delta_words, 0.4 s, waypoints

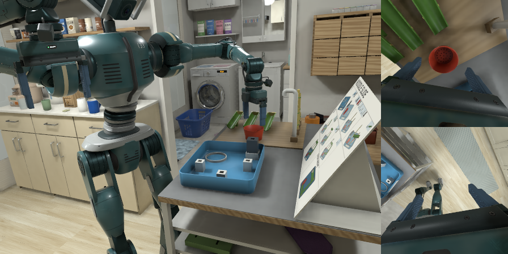R -297 105 609, 0 100 0, -77 0 -64, 110. L 229 332 1075, 0 100 0, 36 0 -93, 106. Base. Camera 423, -2 31 95, 100 8 0

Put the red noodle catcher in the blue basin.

R right 0 L left 1 down 20 away 2 tipaway 0 B500500500
